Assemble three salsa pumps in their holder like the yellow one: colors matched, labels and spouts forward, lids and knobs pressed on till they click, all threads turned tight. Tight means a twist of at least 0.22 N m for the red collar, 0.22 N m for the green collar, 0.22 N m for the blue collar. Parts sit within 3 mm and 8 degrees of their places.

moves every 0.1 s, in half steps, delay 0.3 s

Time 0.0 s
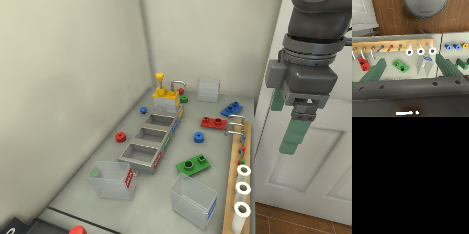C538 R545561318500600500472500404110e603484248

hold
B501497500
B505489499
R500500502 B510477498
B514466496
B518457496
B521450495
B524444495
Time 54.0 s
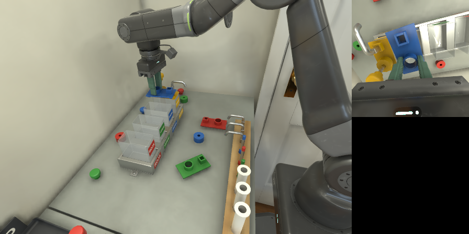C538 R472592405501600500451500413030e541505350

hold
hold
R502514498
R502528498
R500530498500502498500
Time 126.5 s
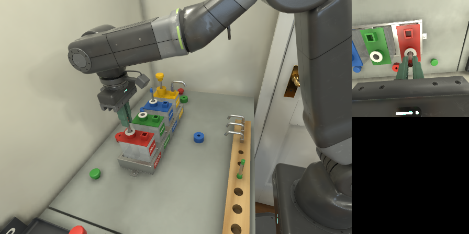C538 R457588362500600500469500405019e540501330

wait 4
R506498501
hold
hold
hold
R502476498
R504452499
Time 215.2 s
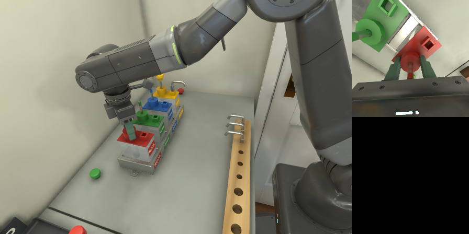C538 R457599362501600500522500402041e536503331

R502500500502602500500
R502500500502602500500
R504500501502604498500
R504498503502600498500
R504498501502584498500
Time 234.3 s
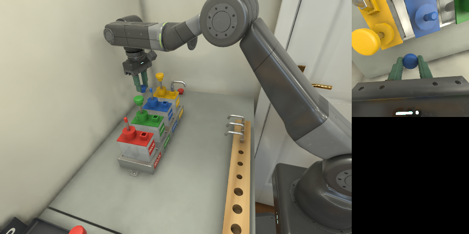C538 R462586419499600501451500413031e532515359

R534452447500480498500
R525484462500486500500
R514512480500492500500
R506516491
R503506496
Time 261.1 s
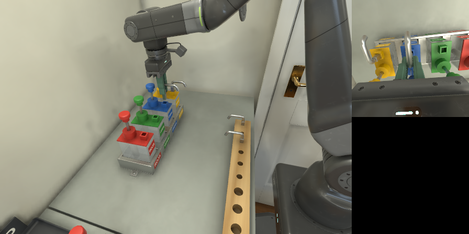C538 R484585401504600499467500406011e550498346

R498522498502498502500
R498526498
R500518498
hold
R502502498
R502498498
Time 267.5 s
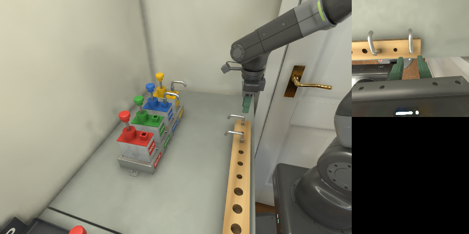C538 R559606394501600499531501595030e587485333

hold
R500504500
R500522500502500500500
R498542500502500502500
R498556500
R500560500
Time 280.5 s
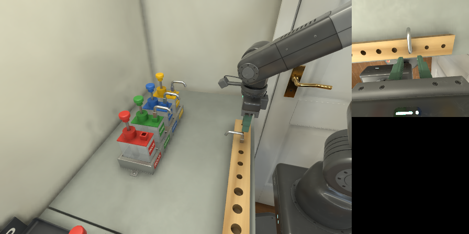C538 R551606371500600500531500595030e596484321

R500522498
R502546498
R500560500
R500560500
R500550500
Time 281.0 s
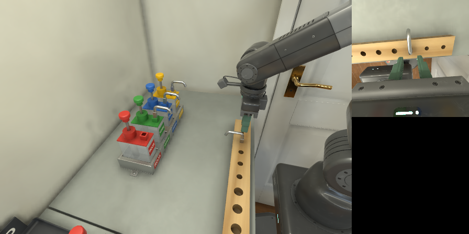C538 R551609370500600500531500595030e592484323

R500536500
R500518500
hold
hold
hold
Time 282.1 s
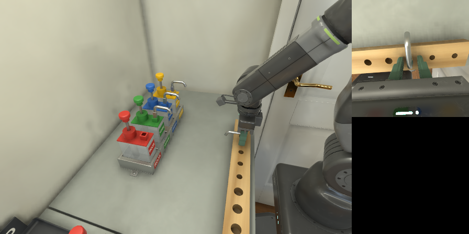C538 R551622371500600500531500595023e581486331

hold
hold
R500486498
R500464498
R500436498502498500500
R498412500500496500500
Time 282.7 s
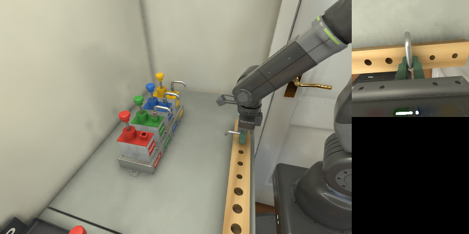C538 R551621371500600500531500595011e582485330

R484404497500484500500
R463412493500460498500
R447432490500442498500
R439456491498434500500
R435472490498430500500
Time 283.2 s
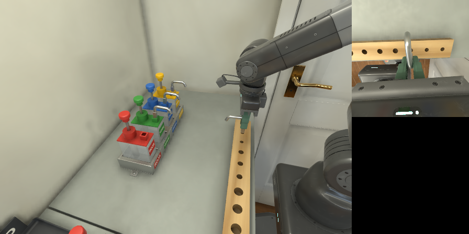C538 R548600370500600501517499599011e599484319

R435480488498428500500
R435482488500428500500
R435482488500428500500
R435482488498430500500
R437482489498430500500
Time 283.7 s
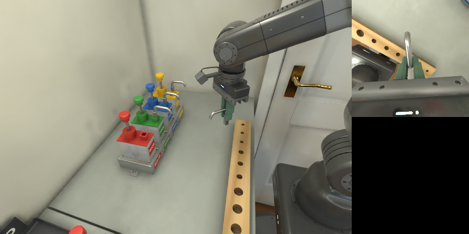C538 R529591367501600501448500585011e594484322

R437480491498428502500
R437480489498428502500
R437480489498430500500
R437482489498430500500
R437482489498428502500
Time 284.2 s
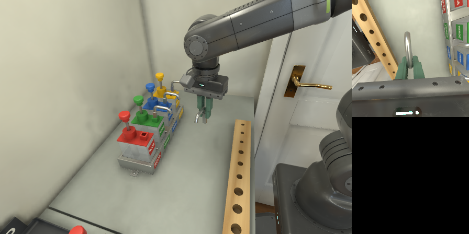C538 R511586364501600500406501535011e584485324

R437480489500428502500
R437480489500428500500
R437480489498430500500
R437480489498430500500
R437480489498428500500
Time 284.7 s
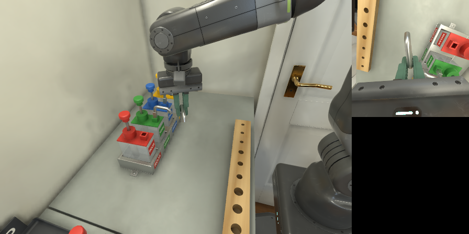C538 R496581362501600500403501476011e572487326

R437482489498428502500
R439484489498428502500
R441496489498432500500
R445518490498436500500
R459538493498452500500
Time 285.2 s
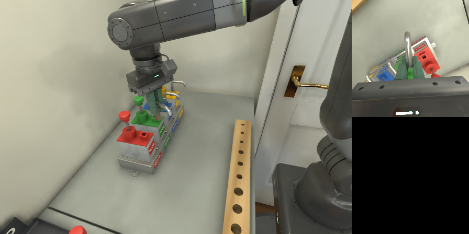C538 R477576359502600499444500417011e559491327

R478546496500474502500
R494536499500490502500
hold
R504502501
hold
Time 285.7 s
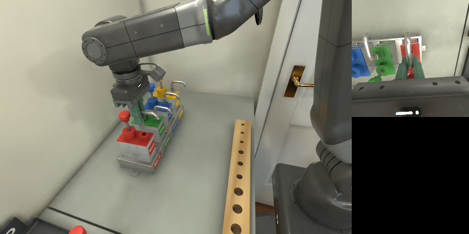C538 R469585358503600499470499404011e549495328

hold
hold
hold
R504498499
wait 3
R500510500502500500500
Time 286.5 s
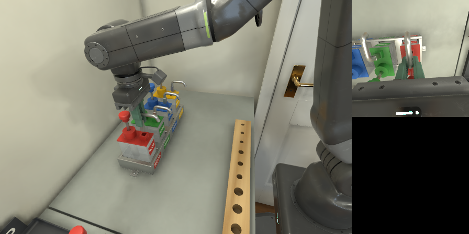C538 R469586358503600498470499405011e549495328

R500522500
R500524500
R502518500
R504510501
hold
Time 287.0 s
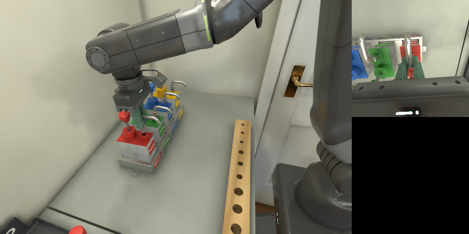C538 R469589358503600499470500404011e548496328

hold
hold
R500504498
R500512498
R498516498500502500500
R498514500
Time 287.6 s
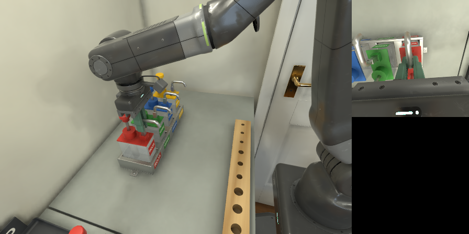C538 R469591358503600499470500405011e547496328

R500508500500502500500
hold
hold
R502498500
hold
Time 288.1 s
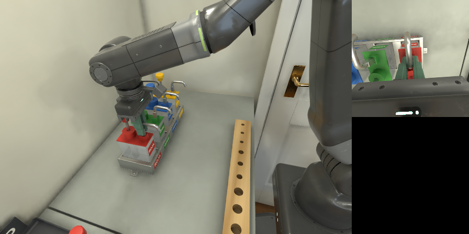C538 R468594358503600499469500405011e546497329

hold
hold
R502498500500500500513
hold
hold
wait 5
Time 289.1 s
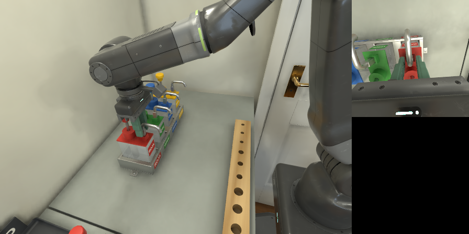C538 R468594358503600499469500405024e546497329

R502480498
R502458500
R504434503
R507416505502500500540
R518408515502500502540
R530414528500500502540
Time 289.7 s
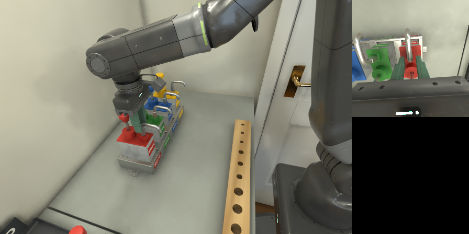C538 R469586358503600499469500405024e548496328

R541426542500500502540
R550436552502500502540
R553442556502500502540
R551448554502500502540
R541460542
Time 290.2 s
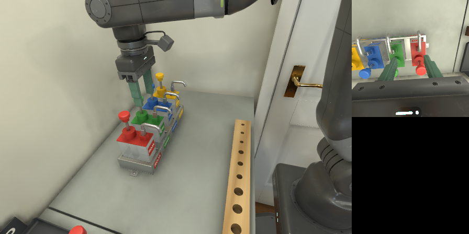C538 R477565367501600500469500405064e560491329

R530472528
R516486513500500500500
hold
hold
hold
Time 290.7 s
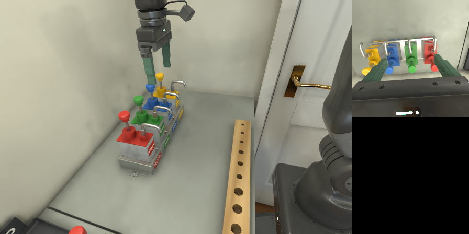C538 R486556376499600500469500405104e567489331

hold
R502498498
hold
hold
hold
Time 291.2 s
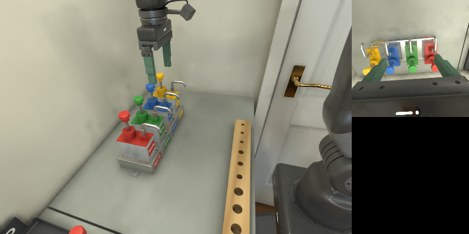C538 R486556376500600500469500405104e567489331

hold
hold
hold
hold
hold
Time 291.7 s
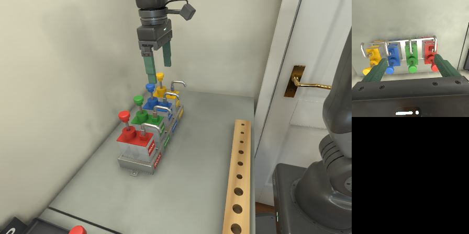C538 R486556376500600501469500405104e567489331

done
